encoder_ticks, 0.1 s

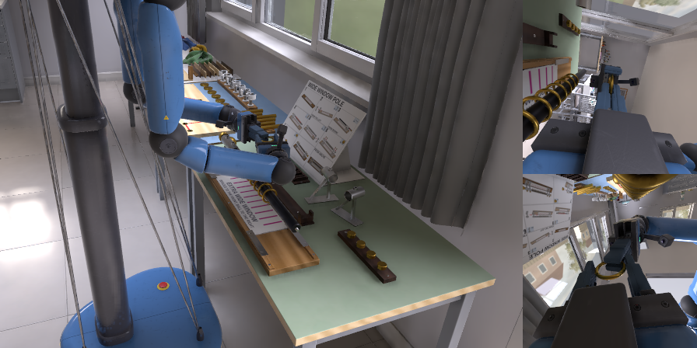R joints 13 -7 84 90 -91 77, 412 -62 215, 21 98 -1, -98 21 -1, 50. L joints -8 -8 85 95 -71 -14, 408 -40 215, 20 -98 0, 0 0 100, 6. Torso joints 763. Base. Camera -132 -1263 781, 36 81 -46, 92 -38 4
2193,1965,3009,3067,1017,2922,50,1961,1953,3017,3126,1239,1887,6,763,0,0,2048

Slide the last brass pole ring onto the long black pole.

2194,1967,3007,3068,1016,2923,44,1961,1953,3016,3125,1239,1888,22,763,0,0,2048
